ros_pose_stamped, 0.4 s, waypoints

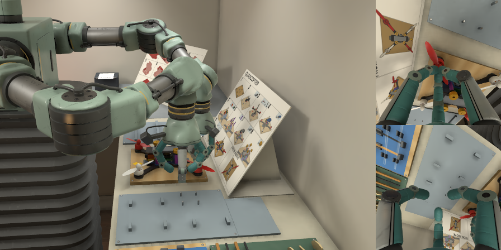R 453 -298 127, 0 0 -100, 6 100 0, 40, tips 0 -28 133, 24 14 133, -24 14 133. L 528 -83 63, 0 0 -100, -66 -75 0, 0, tips 0 8 147, 7 -4 147, -6 -3 148. Base. Camera 364 -1097 572, 12 92 -37, 99 -12 2
right_pose: {position: {x: 0.4529, y: -0.2978, z: 0.1274}, orientation: {x: 0.032, y: 0.999, z: 0.001, w: 0.002}}
right_gripper: {position: 0.0400}
right_thumb: {thumb_x: 0.0000, thumb_y: -0.0280, thumb_z: 0.1330}
right_index: {index_x: 0.0244, index_y: 0.0138, index_z: 0.1326}
right_middle: {middle_x: -0.0241, middle_y: 0.0140, middle_z: 0.1328}
left_pose: {position: {x: 0.5279, y: -0.0834, z: 0.0634}, orientation: {x: -0.935, y: 0.355, z: 0.000, w: 0.001}}
left_gripper: {position: 0.0000}
left_thumb: {thumb_x: 0.0000, thumb_y: 0.0076, thumb_z: 0.1467}
left_index: {index_x: 0.0066, index_y: -0.0035, index_z: 0.1473}
left_middle: {middle_x: -0.0058, middle_y: -0.0034, middle_z: 0.1476}
base: {forward: 0.0000, left: 0.0000, turn_left: 0.000}

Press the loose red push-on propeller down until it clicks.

right_pose: {position: {x: 0.4529, y: -0.2981, z: 0.1272}, orientation: {x: 0.032, y: 0.999, z: -0.001, w: -0.003}}
right_thumb: {thumb_x: 0.0000, thumb_y: -0.0281, thumb_z: 0.1330}
right_index: {index_x: 0.0241, index_y: 0.0138, index_z: 0.1330}
right_middle: {middle_x: -0.0241, middle_y: 0.0140, middle_z: 0.1327}
left_pose: {position: {x: 0.5259, y: -0.0832, z: 0.0454}, orientation: {x: -0.935, y: 0.355, z: 0.000, w: 0.001}}
left_thumb: {thumb_x: 0.0000, thumb_y: 0.0006, thumb_z: 0.1437}
left_index: {index_x: -0.0034, index_y: 0.0015, index_z: 0.1423}
left_middle: {middle_x: 0.0042, middle_y: 0.0026, middle_z: 0.1426}
base: {forward: -0.0003, left: -0.0001, turn_left: 0.000}
